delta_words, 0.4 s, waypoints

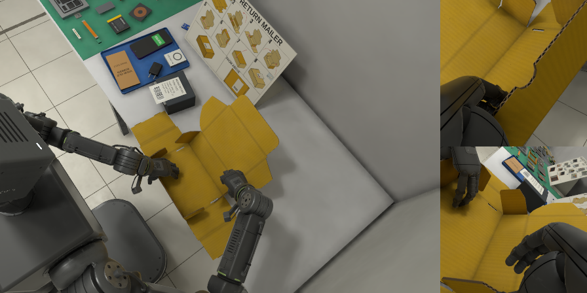R 139 1072 282, 1 100 5, -43 -5 90, 31, tips 12 18 105, 18 61 106, 3 61 106, -10 61 102, -23 63 92. L -74 1166 330, -2 100 -9, -96 -4 -28, 77, tips 13 4 104, 18 -86 105, 3 -86 105, -11 -87 102, -24 -85 87. Base. Camera 1934, 10 93 36, 99 -11 0

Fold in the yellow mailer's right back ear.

R right 7 down 6 near 1 tipnear 3 ccw 8 open 1t500500500i500500500m500500500r500500500l500500500 L left 1 down 7 tipnear 1 tipleft 2 open 1t500500500i500500501m501500501r500500500l500499500 B500500500
